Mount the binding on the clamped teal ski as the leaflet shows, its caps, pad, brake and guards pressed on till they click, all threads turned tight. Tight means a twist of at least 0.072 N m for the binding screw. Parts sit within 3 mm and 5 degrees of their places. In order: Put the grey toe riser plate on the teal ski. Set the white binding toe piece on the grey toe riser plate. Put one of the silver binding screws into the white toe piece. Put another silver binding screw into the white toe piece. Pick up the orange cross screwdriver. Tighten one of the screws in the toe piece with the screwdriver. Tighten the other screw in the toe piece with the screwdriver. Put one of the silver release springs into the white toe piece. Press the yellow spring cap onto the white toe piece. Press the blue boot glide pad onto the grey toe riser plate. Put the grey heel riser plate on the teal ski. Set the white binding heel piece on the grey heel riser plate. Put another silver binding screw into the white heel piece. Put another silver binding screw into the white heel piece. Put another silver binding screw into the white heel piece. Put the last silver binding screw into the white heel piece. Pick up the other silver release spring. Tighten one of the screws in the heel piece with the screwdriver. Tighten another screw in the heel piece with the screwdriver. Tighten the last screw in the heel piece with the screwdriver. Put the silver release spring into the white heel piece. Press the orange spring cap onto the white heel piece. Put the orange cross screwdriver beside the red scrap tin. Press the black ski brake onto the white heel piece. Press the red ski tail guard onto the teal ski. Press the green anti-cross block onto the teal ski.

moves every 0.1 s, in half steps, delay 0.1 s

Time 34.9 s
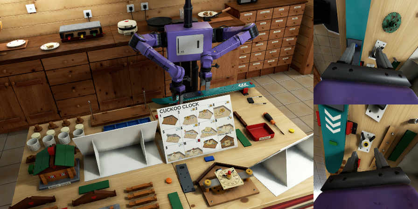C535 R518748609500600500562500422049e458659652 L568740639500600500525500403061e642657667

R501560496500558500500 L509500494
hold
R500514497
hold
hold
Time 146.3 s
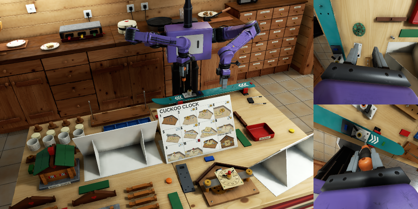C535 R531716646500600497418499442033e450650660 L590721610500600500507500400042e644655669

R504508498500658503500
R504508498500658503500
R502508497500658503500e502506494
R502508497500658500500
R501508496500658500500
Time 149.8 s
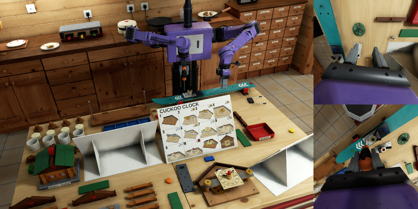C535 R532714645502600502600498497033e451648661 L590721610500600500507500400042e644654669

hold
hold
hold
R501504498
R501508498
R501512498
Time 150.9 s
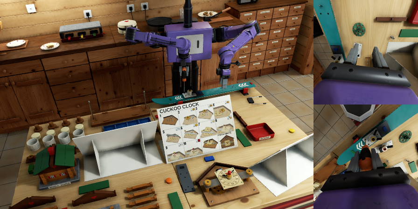C535 R532716645502600501596498471033e450649661 L590721610500600500507500400042e644654669

R500506497502656501500
R500506497503656500500e489506504
R498506499500658500500
R500506500500658500500
R500506500500658500500
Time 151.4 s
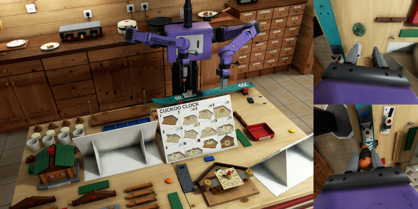C535 R531716645502600499517498401033e449650661 L590721610500600500507500400042e644654669

R500506500500658500500
R500506500500656500500
R501506498500656500500
R503506500500658500500
R503506500500658500500
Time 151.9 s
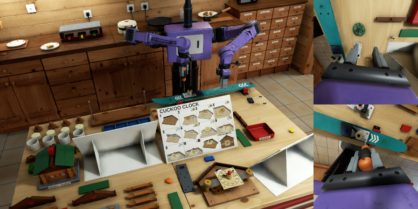C535 R531716646500600497419498442033e450650660 L590721610500600500507500400042e644654669

R504506498500658500500
R504506498502658501500
R502506497502658501500
R502506497500658500500e499510494
R502506497500656500500
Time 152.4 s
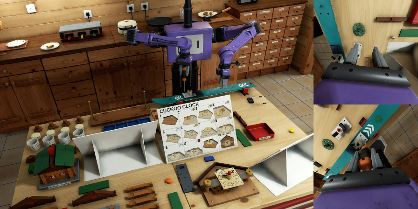C535 R532716646498600499418498558033e452652658 L590721610500600500507500400042e644654669

R502504497502658501500
R502502494502658501500
R502498494502650501500
R501492496502606501500
R500488497500548500500
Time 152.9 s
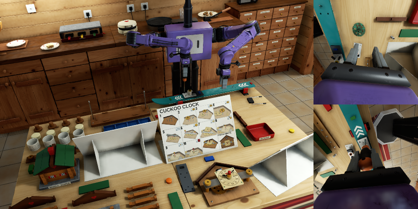C535 R532716645498600502503498600033e452654657 L590721610500600501507501400042e644654669

R501490498500470500500
R500496500500408500500
R500500500500368500500
R498502499500352500500
R500502497500346500500
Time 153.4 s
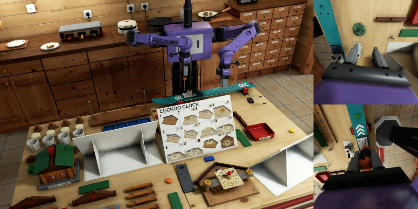C535 R532714646497600501465498594033e452653658 L590721610500600500507500400042e644654669

R500502497500344500500
R500500497500344500500
R498502499500344500500
R500502497501344498500
R498502496501344498500
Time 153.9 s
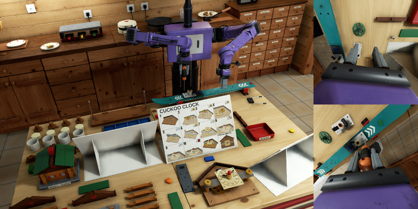C535 R531714646498600498401498510033e451650659 L590721610500600500507500400042e644654669

R498500496500344500500
R499502494500344500500
R501502496500344500500
R501502496500344500500
R501502496500344500500
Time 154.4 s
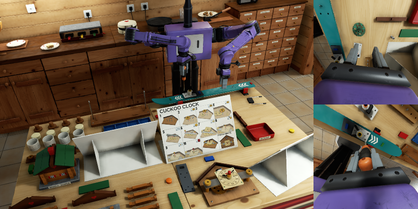C535 R531714645501600497447498415033e450650661 L590721610500600500507500400042e644654669

R501502496500344500500
R502502494501344498500
R502500494501344498500
R504502495500344500500
R502502497500344500500
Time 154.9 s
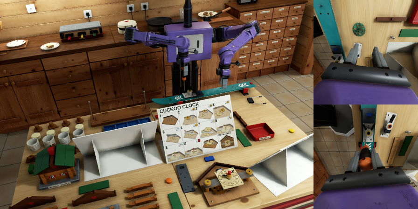C535 R531714645503600500553498415033e449649661 L590721610500600500507500400042e644654669

R504502498500344500500
R504502498500352500500
R502502497500392500500
hold
hold
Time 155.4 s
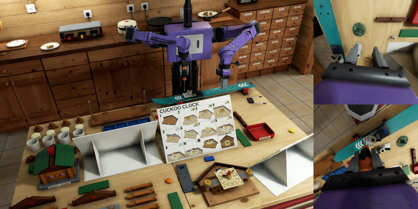C535 R532714645502600502600498496033e450649661 L590721610500600500507500400042e644654669

hold
R501502498500498500500
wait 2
R501504498
R501508498
R501514498
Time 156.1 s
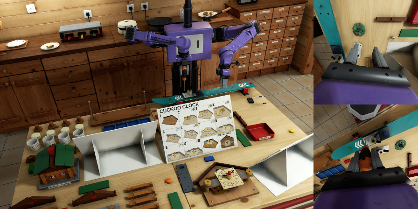C535 R532714645502600502600498502033e450649661 L590721610500600500507500400042e644654669

R500518497502508501500
R500514497502548501500
R500508497502596501500e488508503
R500506497503632500500e485508506
R498506499501650498500
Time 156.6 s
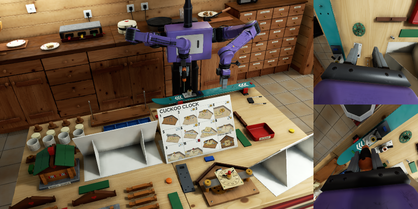C535 R532716645502600501596499471033e450650660 L590721610500600500507500400042e644654669

R498506499501656498500
R498506499500658500500
R498506499502658501500
R501506498502658501500
R500506500500658500500
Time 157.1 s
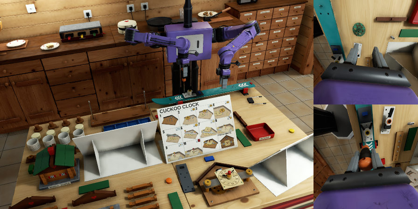C535 R531716645502600499517498401033e449651661 L590721610500600500507500400042e644654669

R500506500500658500500
R500506500500656500500e496504499
R501506498500656500500
R503506500502658501500
R503506500502658501500
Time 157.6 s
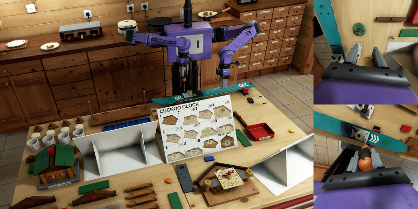C535 R531716646500600497419498441033e450651660 L590721610500600500507500400042e644654669

R503506500500658500500
R503506500500658500500
R502506497500658500500
R502506497502658501500
R504506495503658500500
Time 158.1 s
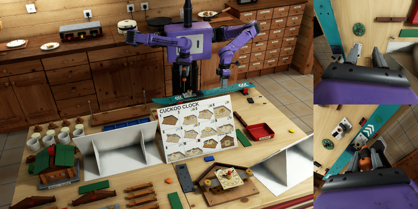C535 R532716646498600498412499548033e451652658 L590721610500600500507500400042e644654669

R504504495502658501500
R501502496502658501500
R501498496500650500500
R501492496500606500500
R501488498502548501500
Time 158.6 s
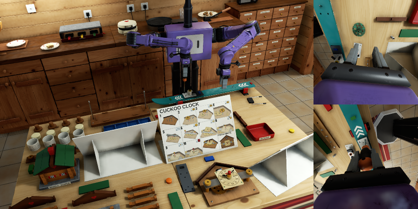C535 R532716645498600502509498600033e451655657 L590721610500600501507501400042e644654669

R501490498502470501500
R501494498501408498500
R501500498501368498500
R498502499501352498500
R498502499500346500500
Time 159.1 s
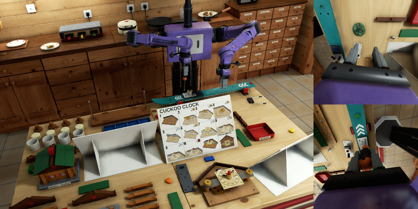C535 R532714646497600501465498594033e452653657 L590721610500600500507500400042e644654669

R498502499498346499500
R500500497498344499500
R498502496500344500500
R498502496500344500500
R498502496501344498500
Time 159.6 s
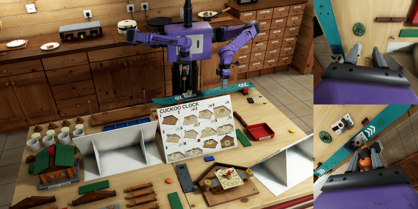C535 R532714646498600498401498510033e451651659 L590721610500600500507500400042e644654669

R500500497501344498500
R501500496501344498500
R501502496500344500500
R501502496500344500500
R501502496500344500500
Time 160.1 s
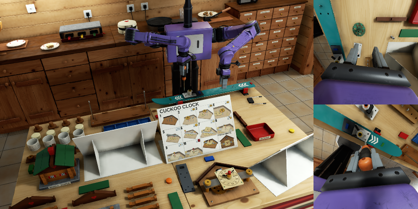C535 R531714645501600498447498415033e450650660 L590721610500600500507500400042e644654669

R501502496501344498500
R502502494501344498500
R502502494501344498500
R504502495500344500500
R502502497500344500500
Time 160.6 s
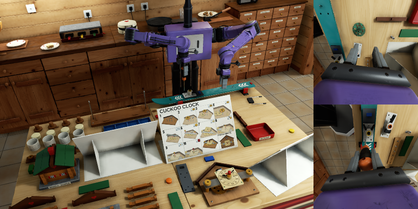C535 R531714645503600500562499422033e449650661 L590721610500600500507500400042e644654669

R502502497500342500500
R502502497501350498500
R502502497501392498500
hold
R501502498500478500500
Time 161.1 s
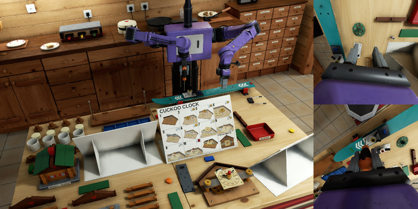C535 R532714645502600503600498497033e450649660 L590721610500600500507500400042e644654669

hold
hold
hold
R500504497
R500508497
R500514497e492506501
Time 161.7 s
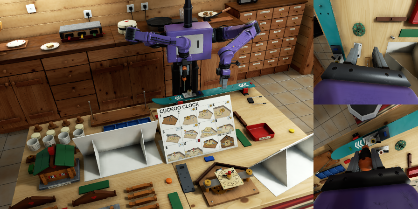C535 R532714645502600502600498503033e451649660 L590721610500600500507500400042e644654669

R502518497500508500500
R501514496500548500500
R500510497500596500500
R500506497500634500500
R498506499500650500500
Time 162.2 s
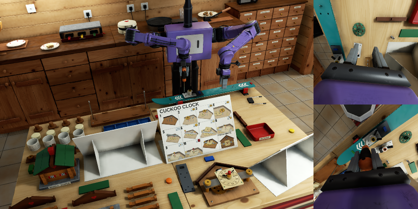C535 R532716645502600502596498471033e450651660 L590721610500600500507500400042e644654669

R498506499500656500500
R498506499501656498500
R500506497501658498500
R501506498500658500500
R501506498502658501500
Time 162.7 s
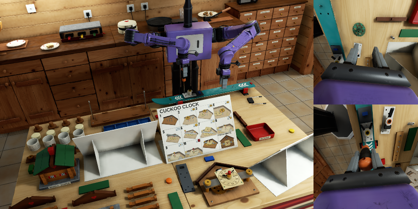C535 R531716645503600499517498401033e449651660 L590721610500600500507500400042e644654669

R501506498500658500500
R501506498500658500500
R500504500500656500500e498506499
R503504500500656500500
R503504500500658500500
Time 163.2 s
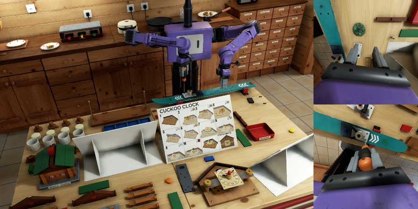C535 R531716646500600497413499451033e450652659 L590721610500600500507500400042e644654669

R504504498500658500500
R504504498500658500500
R502504497500656500500
R502504497500656500500
R504504495500656500500
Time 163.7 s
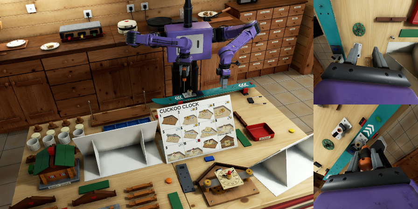C535 R532716646498600499412499548033e451654658 L590721610500600500507500400042e644654669

R504504495502656501500
R504502495502656501500
R501498496500648500500
R501492496500606500500
R500486497501550498500
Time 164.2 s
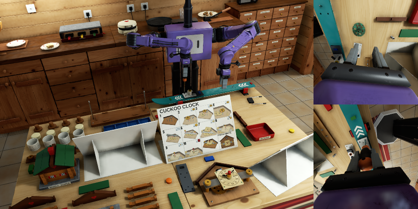C535 R532716645498600501502499600033e451656656 L590721610500600500507500400042e644654669

R501490498500472500500
R501494498500408500500
R500500500500368500500
R500502500500352500500
R498502499500346500500
